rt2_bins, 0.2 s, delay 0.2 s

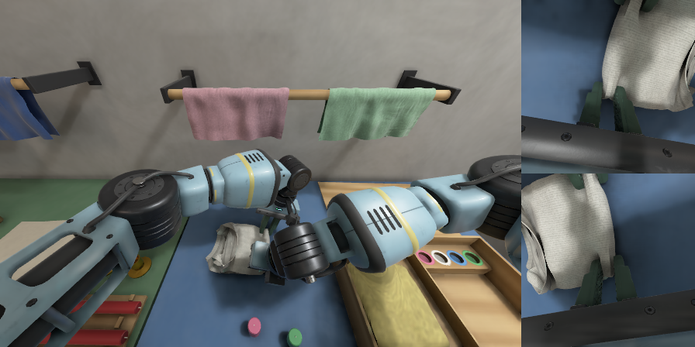R 422 -9 21, 30 26 -92, -6 -95 -29, 16. L 528 -17 19, -14 30 -94, 6 95 29, 16. Base. Head 0 38. Camera 215 0 480, 79 0 -61, 0 -100 0

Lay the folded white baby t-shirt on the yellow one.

0 128 129 128 130 128 128 231 128 129 128 131 128 128 231 128 128 128 128 128
